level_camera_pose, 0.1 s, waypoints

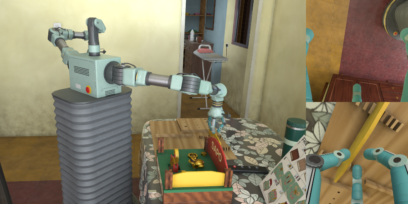R 371 640 1473, 0 100 0, -100 0 -7, 26, tips 0 -21 146, 18 11 146, -18 11 146. L -465 399 2139, 0 100 0, 73 0 -68, 142, tips 0 82 147, 71 -41 147, -71 -41 147. Base. Camera 737, 0 30 95, 100 -1 0
R593660618500600500400500493026t500500500i500500500m500500500 L384600785500600500573500432142t500500500i500500500m500500500 B500500500

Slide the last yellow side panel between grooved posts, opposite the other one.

R593664618500600500400500493027t500499500i500501500
